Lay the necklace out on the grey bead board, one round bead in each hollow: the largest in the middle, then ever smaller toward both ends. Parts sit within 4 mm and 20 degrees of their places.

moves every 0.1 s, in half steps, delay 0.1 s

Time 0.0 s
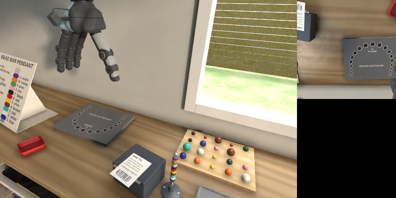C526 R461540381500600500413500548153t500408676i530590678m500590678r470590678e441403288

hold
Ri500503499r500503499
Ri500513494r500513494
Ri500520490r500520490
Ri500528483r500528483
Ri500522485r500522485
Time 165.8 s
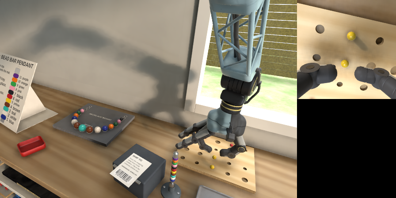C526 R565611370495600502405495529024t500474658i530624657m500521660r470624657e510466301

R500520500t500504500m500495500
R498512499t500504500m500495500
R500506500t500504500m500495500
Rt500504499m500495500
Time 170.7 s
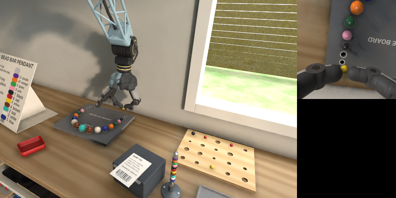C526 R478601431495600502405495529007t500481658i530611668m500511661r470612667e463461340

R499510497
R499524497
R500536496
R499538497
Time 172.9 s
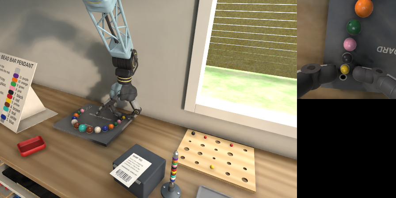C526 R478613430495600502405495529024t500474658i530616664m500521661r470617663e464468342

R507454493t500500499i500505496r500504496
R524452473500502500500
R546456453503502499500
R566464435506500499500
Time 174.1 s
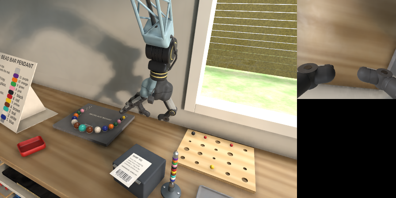C526 R515596403497599511405493531032t500471658i530624657m500526660r470624657e485448316

R607508468507498500500e555524464
R608510477507496500500
R606514485508496498500
R605516494508496498500
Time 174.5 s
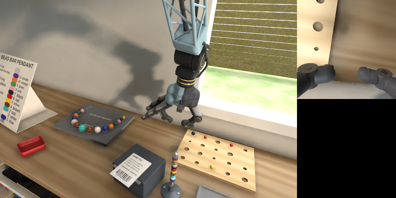C526 R534597396497599515405492529032t500471658i530624657m500526660r470624657e497453308

R601516504508494498500
R585514510506494499500
R569512510506494499500
R546508510
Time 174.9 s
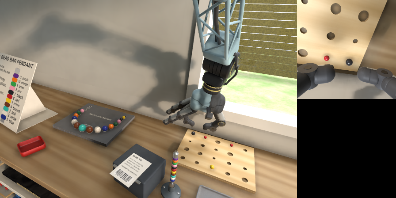C526 R557601396496598520403491525032t500471658i530624657m500526660r470624657e507465304

R532504506504498498500
R514502504
hold
hold
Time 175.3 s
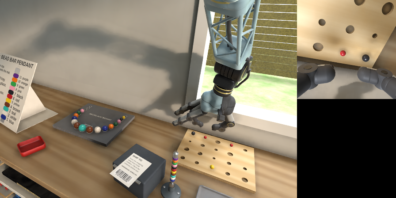C526 R565602398496598522403491522032t500471658i530624657m500526660r470624657e511471303

hold
R500500500
R500508500t500504500m500497500
R501520503t500506500m500495500
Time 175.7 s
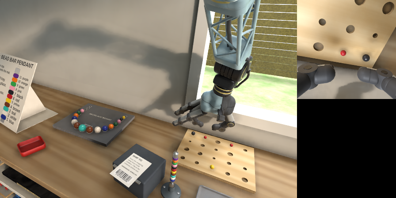C526 R565602398497597522403492522032t500471658i530624657m500526660r470624657e511471303

R500534504
R500542504m500495500
R501542503t500502500m500495500
R502536501t500502500m500495500
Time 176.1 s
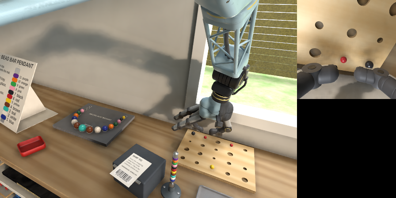C526 R565608398496598522403491522022t500477658i530624657m500521660r470624657e512475304

R500530500t500503500m500495500
R500518500t500504500m500495500
R500508500t500504500m500495500
Rt500504500m500495500
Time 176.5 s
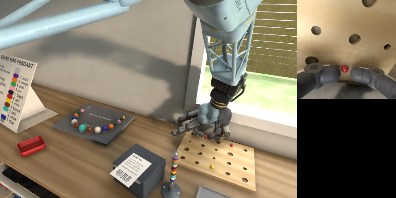C526 R565615399497597522403492522012t500480658i530624657m500515660r470624657e513480305

Rt500504500m500495500
Rt500504500m500495500
Rt500505500m500501500
Rt500501498i500499501m500498498r500499501
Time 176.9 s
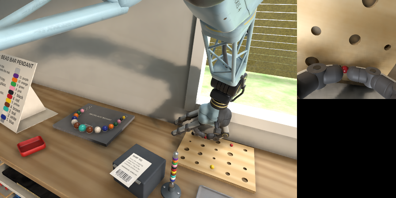C526 R565615399497597522403492522005t500483658i530624657m500511660r470624657e513480305

Ri500495504m500497497r500496504
Ri500494505m500496498r500494505
R500498500t500501499i500494505m500496498r500492506
R500492500i500493505m500496499r500492506
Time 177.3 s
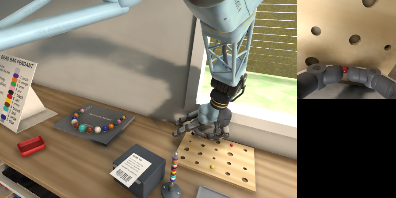C526 R565615399497597522403492522005t500483657i530620661m500511660r470620661e513480305

R500484500r500494505
R498476499i500495503r500495504
R499468497i500496502
R500462500
